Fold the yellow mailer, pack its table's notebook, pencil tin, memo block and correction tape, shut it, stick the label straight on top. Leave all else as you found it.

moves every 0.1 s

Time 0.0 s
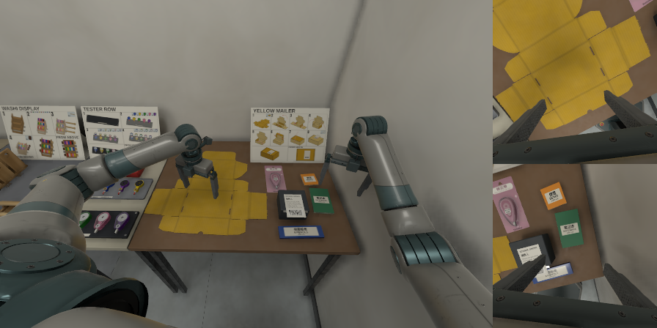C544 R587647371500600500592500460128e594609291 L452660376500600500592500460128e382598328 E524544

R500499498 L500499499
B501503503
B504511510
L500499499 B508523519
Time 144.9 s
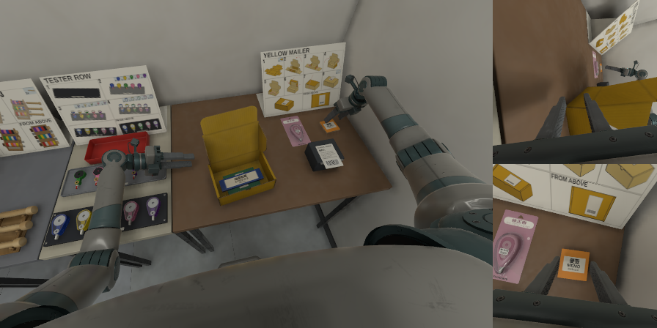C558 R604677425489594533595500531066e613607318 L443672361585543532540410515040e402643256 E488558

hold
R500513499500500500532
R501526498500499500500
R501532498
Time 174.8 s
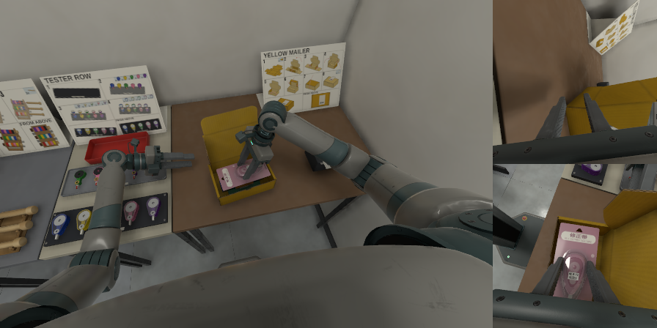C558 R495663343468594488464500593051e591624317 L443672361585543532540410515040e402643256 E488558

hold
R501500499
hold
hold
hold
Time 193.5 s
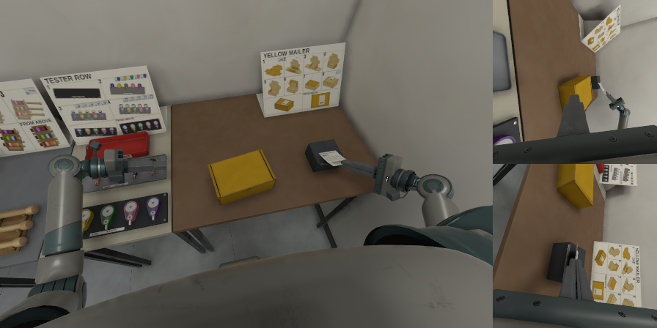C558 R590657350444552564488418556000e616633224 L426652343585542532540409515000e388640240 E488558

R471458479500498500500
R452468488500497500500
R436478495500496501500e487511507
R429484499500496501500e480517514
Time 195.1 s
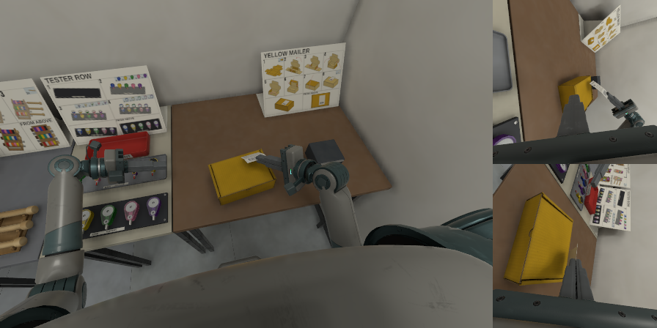C558 R506647347436552556480418554000e576653239 L426652343585542532540409515000e389640240 E488558

R448501500500497500500e458506512
R470499499
hold
hold
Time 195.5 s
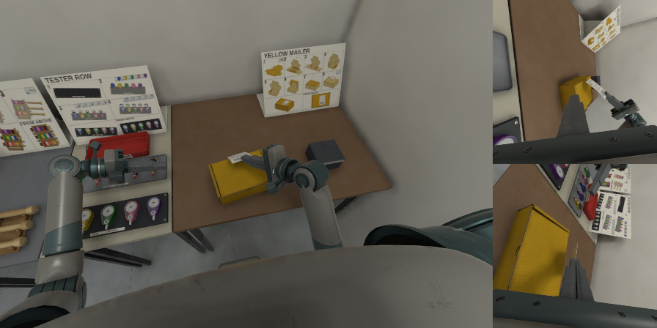C558 R496647347435552555479418554000e566655242 L426652343585542532539409515000e389640240 E488558

hold
hold
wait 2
R502500500
hold
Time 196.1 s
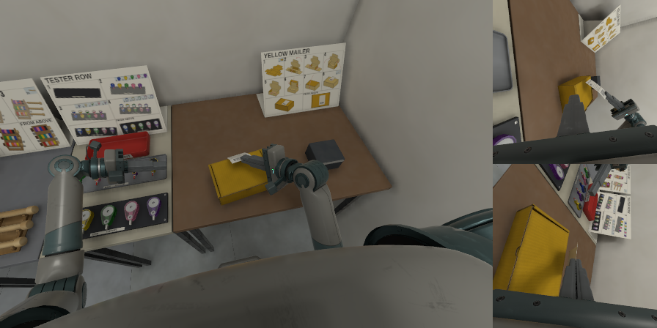C558 R496647347434552554479418554000e565655242 L426652343585542532539409515000e389640240 E488558

hold
hold
hold
R502503497
R503507494
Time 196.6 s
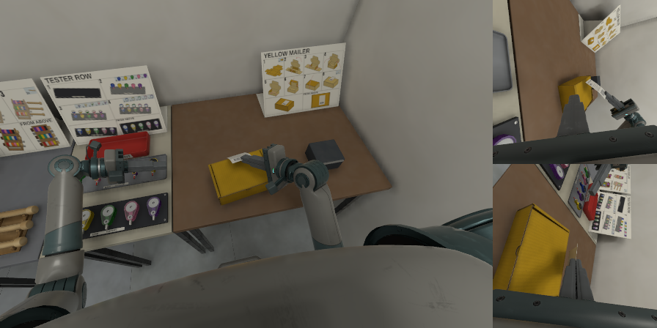C558 R496647348434552554479418554000e566655242 L426652343585542532539409515000e389640240 E488558

R503510492
R503512490500501500500
R504514488
R506518484e505496474
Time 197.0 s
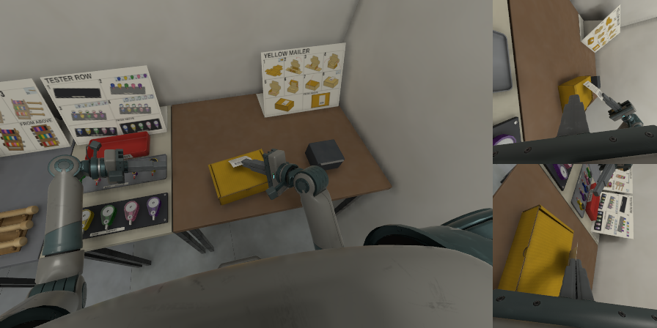C558 R497651345435553555479418554000e567654237 L426652343585542532539409515000e389640240 E488558

R507520483e507495472
R507522483e509495472
R506523485e509495475
R505524487e509495478
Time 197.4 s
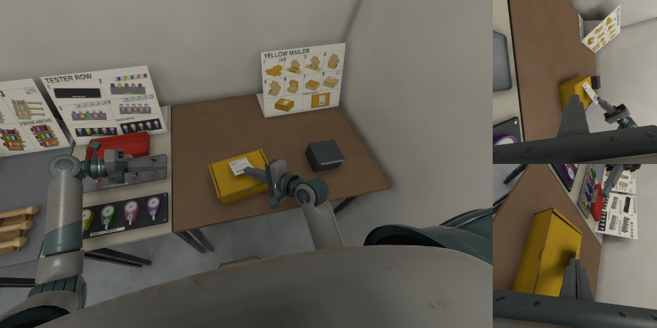C558 R498658340435553555480418554000e570652229 L426652343585542532539409515000e389640241 E488558

R505523490e508495482
R504521492e507496486
R503515494e504497491
Re502499495
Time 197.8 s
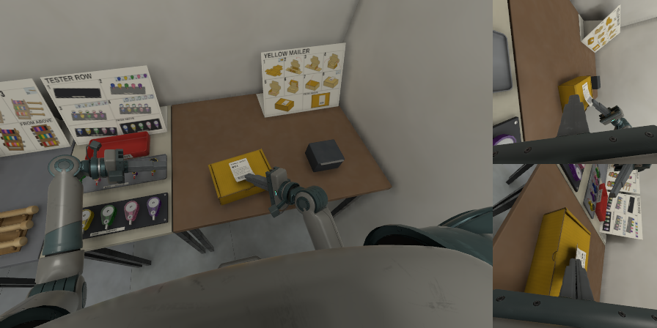C558 R499664338435552555480418554000e572651224 L426652343585542532539409515000e389640241 E488558

hold
hold
hold
hold
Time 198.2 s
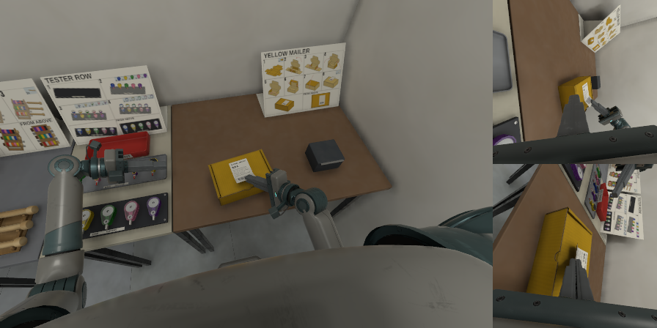C558 R500665337435552555480418554000e572651223 L426652343585542532539409515000e389640241 E488558

R501496499500500500514
R501494499
R502493496
R503495493
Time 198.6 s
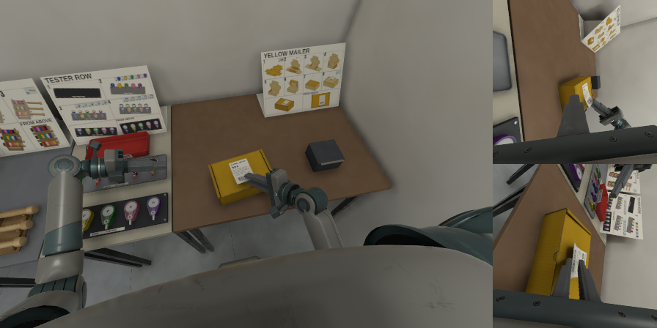C558 R500664337435553555480418554014e572651223 L426652343585542532539409515000e389640241 E488558

R504496490
R505496488
R504492485e502496486
R501487485e497497488
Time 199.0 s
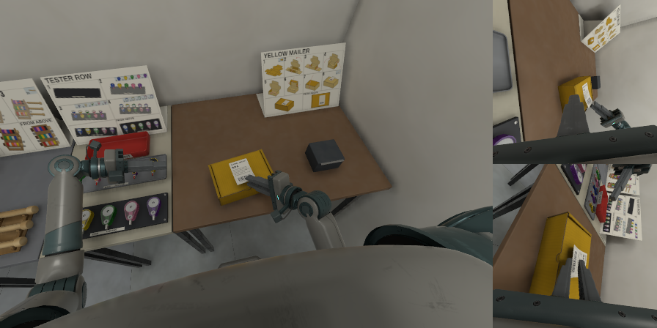C558 R501663333435553555480418554014e573650220 L426652343585542532539409515000e389640241 E488558

R489482501e483504507
R477482522e471512532
R470489543e466516553
R471498555e468515561
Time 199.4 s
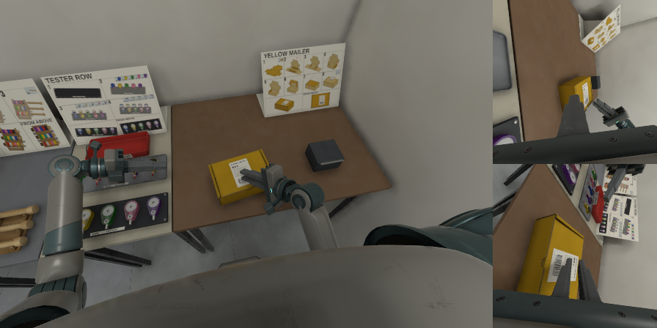C558 R494658340435552555480418554014e567652226 L426652343585542532539409515000e389640241 E488558

R476508558e474511560
R481514553e480507551
R487521537e489504533
R493525520e496501515
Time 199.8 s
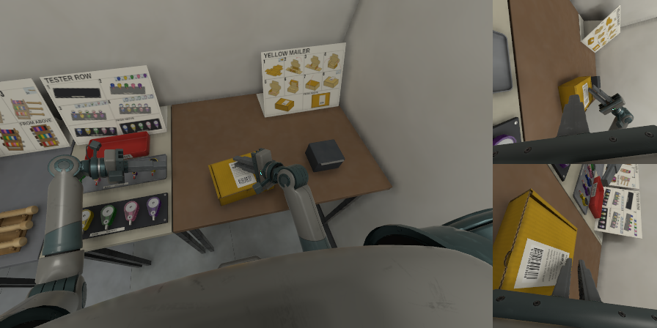C558 R488662354435552555480418554014e560655242 L426652343585542532539409515000e389640240 E488558

R498522507e500500503
R501511502e501500500
R502497500500500500500e498500502
R503486497
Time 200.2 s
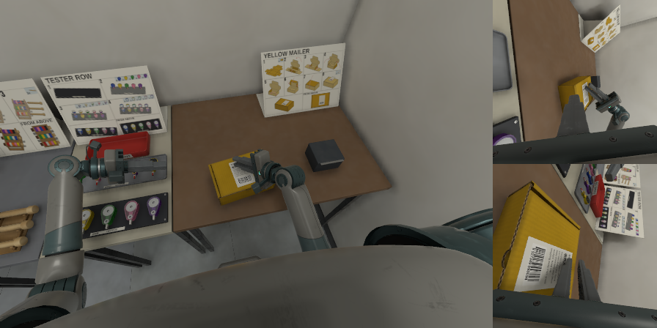C558 R487665357435552555480418553014e560655243 L426652343585542532539409515000e389640241 E488558

R508484481
R513488465e510497469
R513505464e513496464
R510517474e511496471
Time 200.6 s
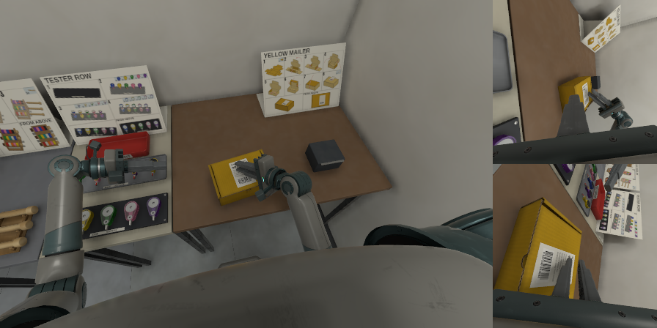C558 R490663348435552555480418554014e562654236 L426652343585542532539409515000e389640240 E488558

R505518488
R502511496
R501495499
R502485496
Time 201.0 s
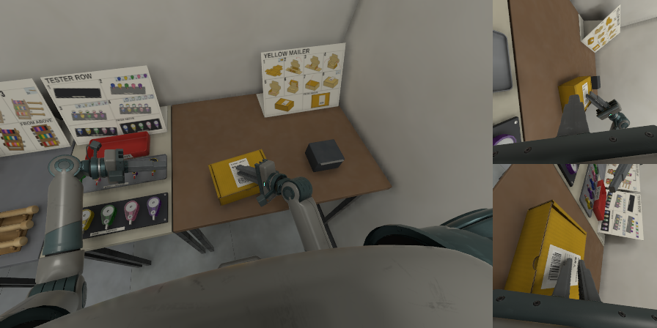C558 R491666347435552555480418553014e564654233 L426652343585542532539409515000e389640241 E488558

R508483481e503498487
R513488466e510493469
R513504465e513492464
R509517476e513493472
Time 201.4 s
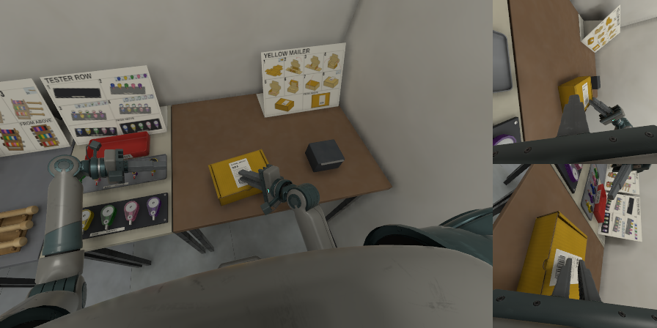C558 R494663339435552555480418554014e566652226 L426652343585542532539409515000e389640240 E488558

R505518489e508496486
R502510497
R501485499
R501466499e493503511
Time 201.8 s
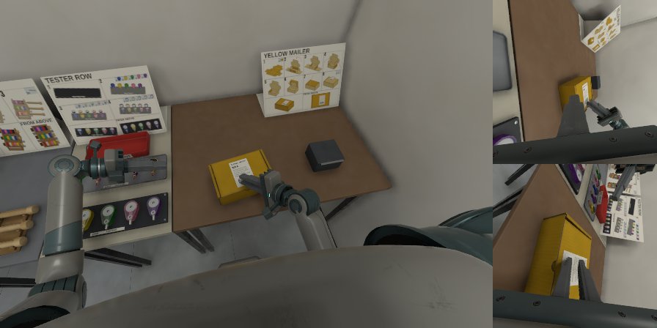C558 R495665337435552555480418554014e568651223 L426652343585542532539409515000e389640241 E488558

R501463499e492504512
R502474499e493503509
Re497502505
hold
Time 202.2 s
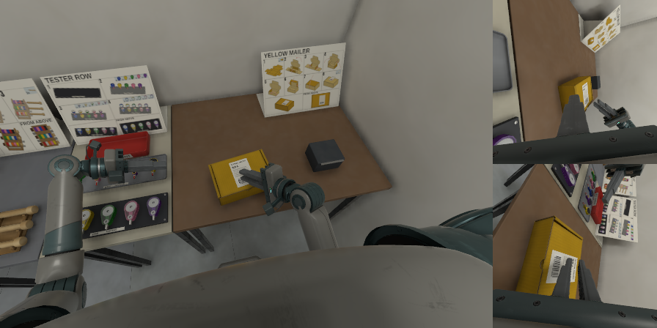C558 R495657337435552555480418554014e566652225 L426652343585542532539409515000e389640241 E488558

hold
hold
R517495515498500500540 L501499499500500500540
R532492531496500499540e524505544 L501499499500500500540
R547489545495500498540e534505562 L501499500500500500540
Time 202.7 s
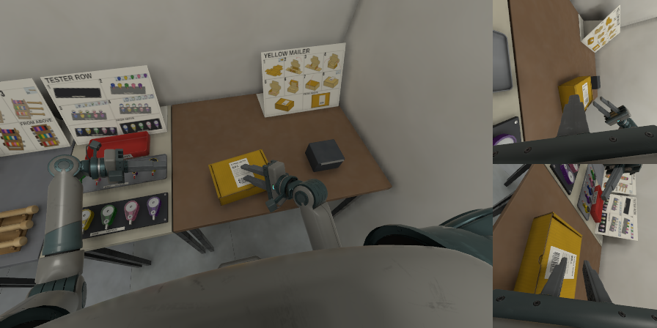C558 R498656341435553554479419555050e569653231 L426652343585542532539409515000e389640241 E488558

R552487551494500498500e537501567 L502499500500500500540
R554487552494500498500e538497568 L502499500500500500540
R554486552494500498500e538492567 L501499499500500500540
R554486551494500498500e537489565 L501499498500500500540
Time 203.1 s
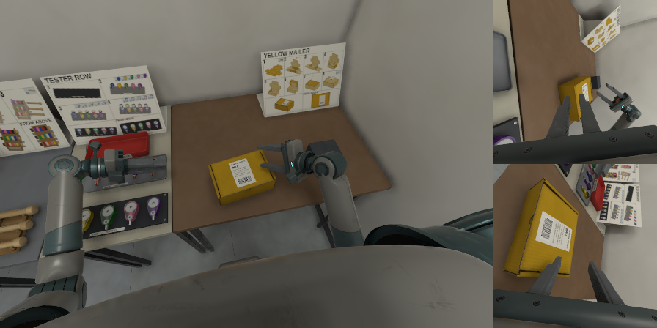C558 R512653354436558551478423560060e580653250 L426652343585542532539409515019e389640240 E488558

R554486551494500498500e536485563 L500499498500500500526
R554486552494500498500e534482561
R551487550495500498500e531480556
R538489536
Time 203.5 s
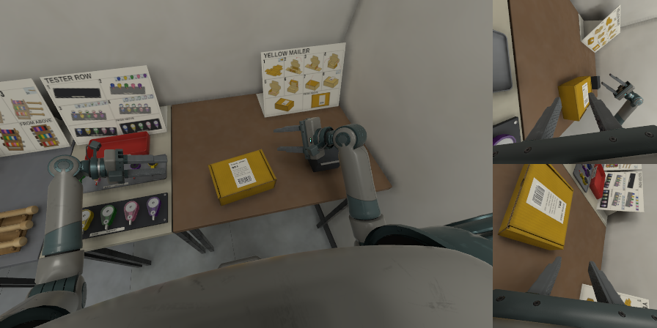C558 R528649371437562547476427564060e591648270 L426652343585542532539409515060e388640240 E488558

R523493520498501499500 L501499499
hold
hold
hold
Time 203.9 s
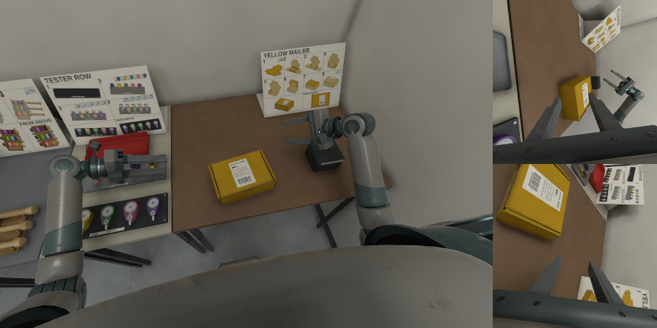C558 R535647378438564545476429566060e594645275 L426652342585542532539409515060e388640240 E488558

hold
hold
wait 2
R499499499
hold
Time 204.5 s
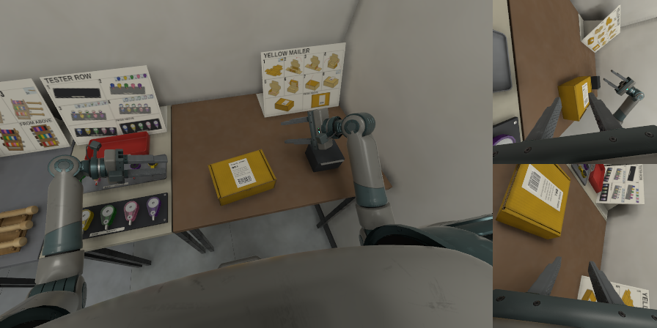C558 R535647378438564546476429566060e594645275 L426652343585542532539409515060e389640240 E488558

hold
hold
hold
hold
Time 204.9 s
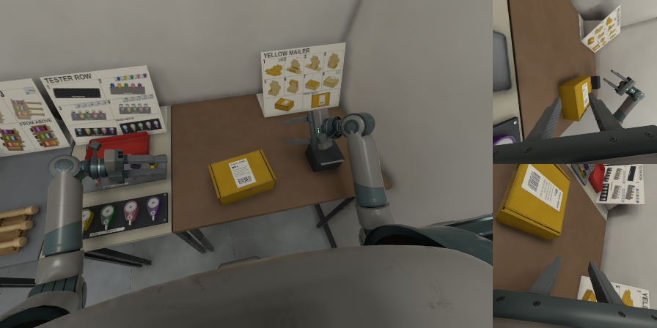C558 R535647378438564546476429566060e594645275 L426652342585542532539409515060e389640240 E488558

hold
hold
hold
hold
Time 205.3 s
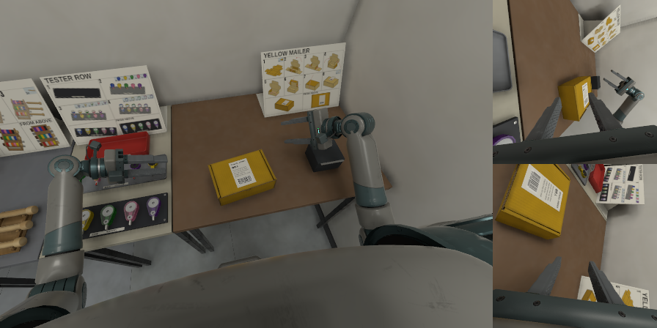C558 R535647378438564546476429566060e594645275 L426652343585542532539409515060e389640240 E488558

done
